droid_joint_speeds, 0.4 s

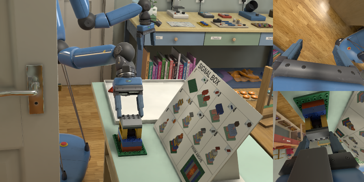R joints 30 8 101 -31 -77 -135, 461 -562 112, 17 -67 -72, 97 24 0, 63. L joints 17 13 99 2 -104 120, 520 343 80, 14 0 -99, -68 -73 -10, 94. Torso joints 657. Base. Camera 470 -1627 673, 1 91 -41, 100 3 7

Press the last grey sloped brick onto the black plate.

[-0.01, -0.01, 0.05, -0.01, -0.03, -0.01, 0.11, 0.01, -0.01, 0.00, 0.00, 0.00, -0.01, 0.00, 0.002, 0.000, 0.000, 0.000]
